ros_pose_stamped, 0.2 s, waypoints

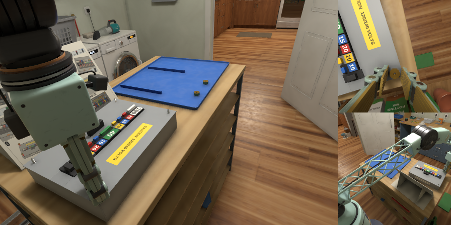R 1022 -361 981, 0 1 -100, 93 -38 0, 35. Base. Camera 1305 -487 1312, -46 69 -55, 86 51 -9
pose: {position: {x: 1.0216, y: -0.3609, z: 0.9807}, orientation: {x: -0.829, y: -0.559, z: -0.003, w: 0.002}}
gripper: {position: 0.0348}
base: {forward: 0.0000, left: 0.0000, turn_left: 0.000}

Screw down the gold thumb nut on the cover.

pose: {position: {x: 1.0212, y: -0.3609, z: 0.9798}, orientation: {x: -0.714, y: -0.700, z: -0.002, w: 0.003}}
